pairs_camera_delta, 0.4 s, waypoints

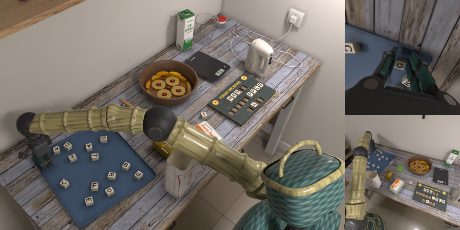R -517 189 1399, -3 68 73, -68 -55 48, 33. Base. Camera 1217, 4 -67 -74

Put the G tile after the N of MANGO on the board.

position x=+0 y=+3 z=+2 rotation rx=-0.2 ry=-0.1 rz=+0.1 | base forward=+0 left=+0 turn_left=+0.0
